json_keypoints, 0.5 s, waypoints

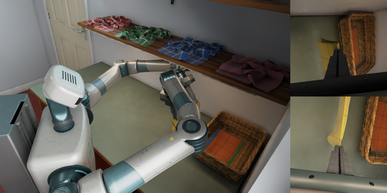R 572 203 938, 28 -1 -96, 56 -81 17, 2. L 735 321 934, 42 -54 -73, 42 -60 68, 2. Base. Camera 208 -546 1647, 19 79 -58, 98 -21 4
{"right": {"points": [538.9, 204.6, 1053.4, 565.7, 212.1, 936.2, 578.0, 194.4, 939.9]}, "left": {"points": [684.2, 385.4, 1021.9, 739.2, 314.1, 941.8, 730.0, 327.2, 926.8]}, "base": [0.0, 0.0, 0.000]}

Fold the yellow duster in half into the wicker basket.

{"right": {"points": [574.7, 172.0, 1051.0, 608.8, 171.2, 935.5, 619.9, 155.4, 940.6]}, "left": {"points": [725.7, 344.7, 1021.8, 781.2, 274.7, 941.1, 772.9, 286.7, 927.4]}, "base": [-0.3, 0.2, 0.000]}
